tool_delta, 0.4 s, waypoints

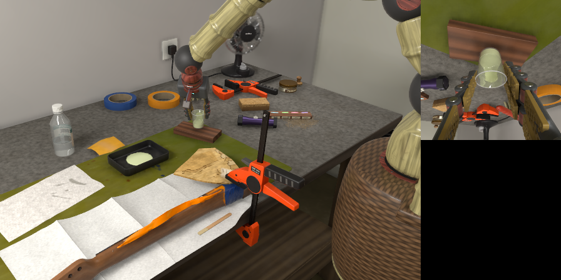R -27 598 1303, 9 84 54, -98 0 18, 43. Camera 1604, 1 47 88, 100 -2 0

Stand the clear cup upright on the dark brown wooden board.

R502499503500500500498
